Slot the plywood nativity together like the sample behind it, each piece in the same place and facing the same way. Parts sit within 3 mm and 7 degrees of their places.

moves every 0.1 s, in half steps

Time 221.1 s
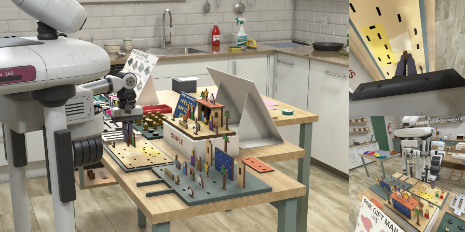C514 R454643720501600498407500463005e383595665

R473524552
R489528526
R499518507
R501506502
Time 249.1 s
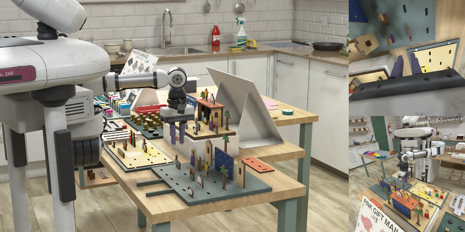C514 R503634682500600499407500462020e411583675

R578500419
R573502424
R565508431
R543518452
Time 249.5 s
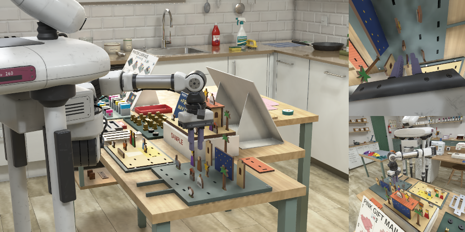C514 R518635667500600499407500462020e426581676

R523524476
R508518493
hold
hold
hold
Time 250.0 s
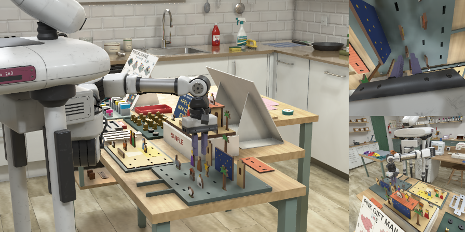C514 R519638665500600499407500462020e429582677

R500516500
R499532498
R499540498
R500536500
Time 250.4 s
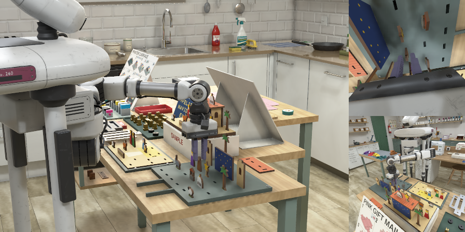C514 R519644665500600499407500462020e429585678

R500522500
hold
hold
R501498502500500500480
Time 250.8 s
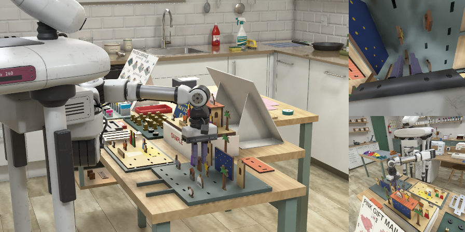C514 R519646665500600499407500462020e429586678

hold
R500500500
hold
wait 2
R500498500
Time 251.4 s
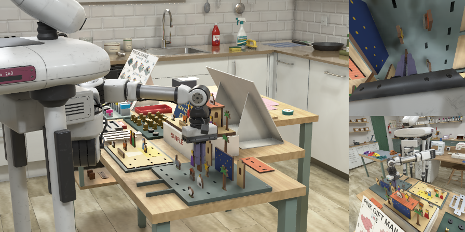C514 R519646665500600499407500462005e429586678

R500484500
R498464501
R490444506
R477432513
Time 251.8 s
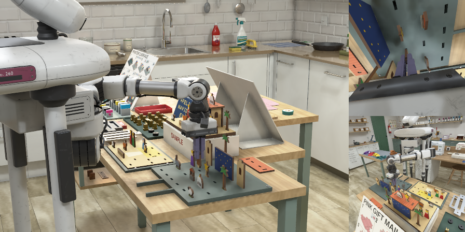C514 R519640665501600499407500462005e428583677

R452442526
R429460537
R414480549
R412492555
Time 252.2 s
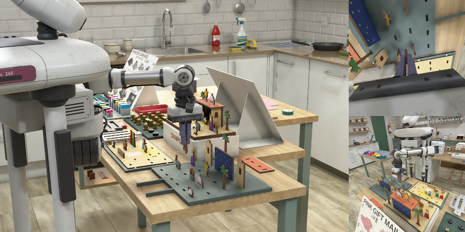C514 R505630673501600499407500462005e414580674

R416502559
R418506563
R422506570
R429508576
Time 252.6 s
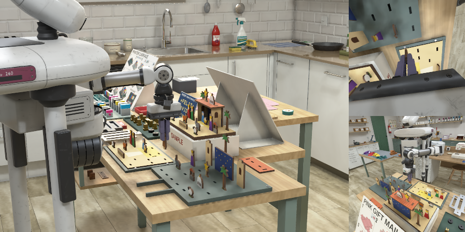C514 R488631686501600499407501462005e399584670

R439514580
R450522585
R463536579
R477546567
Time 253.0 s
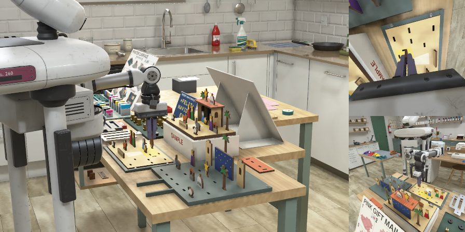C514 R477636704501600498407500462005e394588669

R490546540
R499538518
R500522504
hold
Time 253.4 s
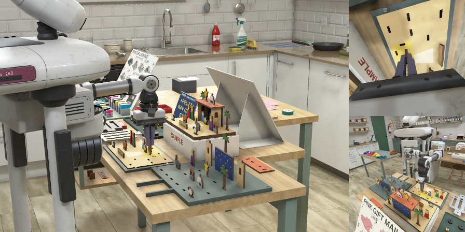C514 R476643709501600499407500462005e394592670

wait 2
R500500500
R500502500
R500506500
R500510500
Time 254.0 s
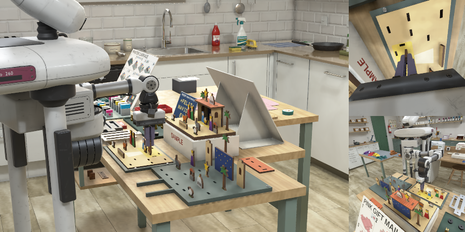C514 R476644709501600499407501462005e394592670

R500512500
R500514500
R500516500
R500514500
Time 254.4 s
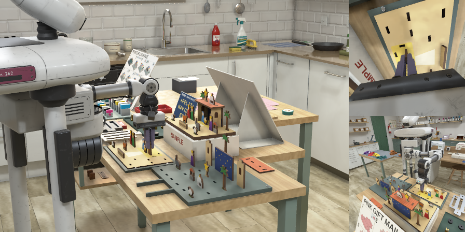C514 R476646709501600499407501462005e394594670

R500510500
hold
hold
R500506500
R500502500500500500515
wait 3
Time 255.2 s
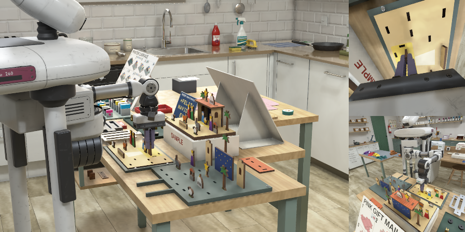C514 R476646709501600499407501462012e394594670

hold
hold
R500494500
R500478500
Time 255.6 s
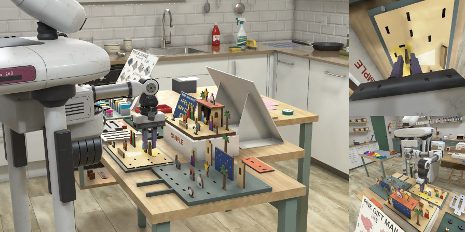C514 R476646709501600499407501462020e394594670

R500460500
R502442499
R506436493
R520452470
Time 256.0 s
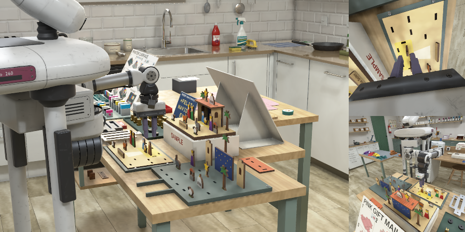C514 R477634708501600499407501462020e395588670

R538478444
R552498425
R560506413
R564510406
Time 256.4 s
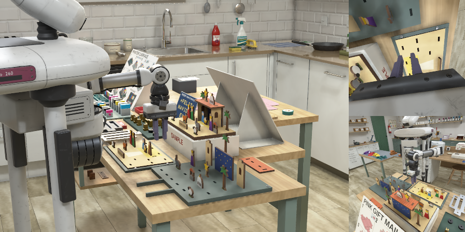C514 R488633692501600499407500462020e399585671

R564510406498500501500
R562514408
R555518418
R538524444
